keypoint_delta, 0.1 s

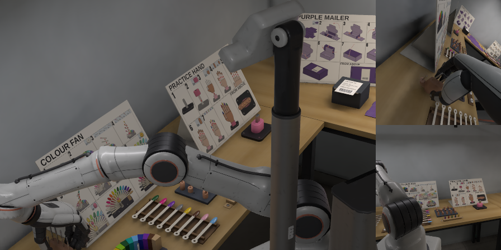R -423 1123 1247, 0 100 0, 63 0 78, 43, tips 21 33 177, 30 99 178, 6 97 178, -18 98 173, -39 100 155. Base. Camera 1200, -3 51 86, 100 6 0

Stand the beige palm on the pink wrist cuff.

R500503500505500507494500494t500504499i500496500m500495500r500495500l500495500 B500500500
